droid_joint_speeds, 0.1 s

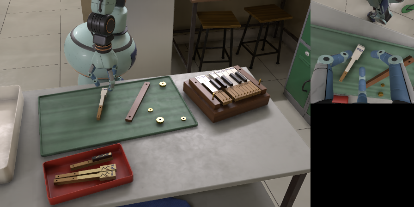R joints 89 24 137 26 21 -116, -25 -336 55, 0 0 -100, 100 3 0, 51, tips 0 -36 146, 28 16 147, -28 16 147. Torso joints 251. Base. Camera 192 -1398 818, -2 78 -63, 100 4 1

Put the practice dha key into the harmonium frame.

[0.00, 0.00, 0.00, 0.00, 0.00, 0.00, 0.66, 0.000, 0.000, 0.000, -0.011, -0.006, 0.004, 0.012, -0.006, 0.006, 0.000, 0.000, 0.000, 0.00]
